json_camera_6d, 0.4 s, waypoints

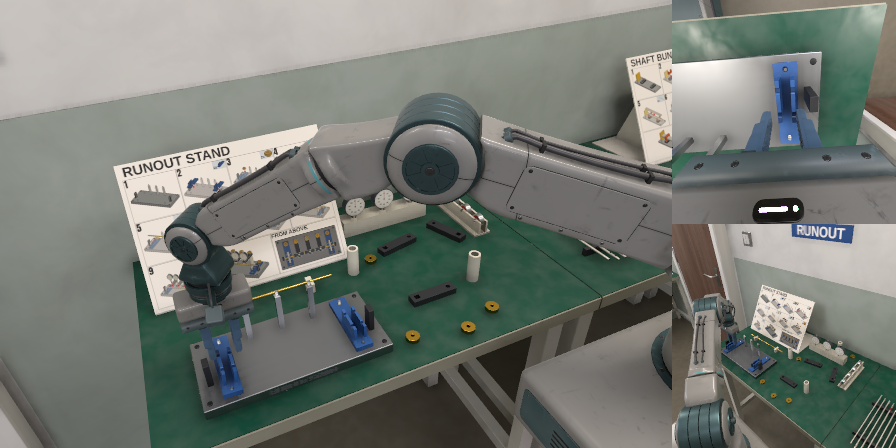R -183 201 808, 5 84 54, -92 25 -31, 31. Base. Camera 668, -6 -83 -55
{"arm": {"position": [-0.183, 0.201, 0.808], "rotation": [0.393, 0.482, -0.783, -0.918, 0.249, -0.307], "gripper": 0.031}, "base": [0.000, 0.000, 0.000]}

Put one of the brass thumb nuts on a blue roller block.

{"arm": {"position": [-0.032, 0.147, 0.807], "rotation": [0.635, 0.389, -0.667, -0.770, 0.378, -0.514], "gripper": 0.041}, "base": [0.000, 0.000, 0.000]}
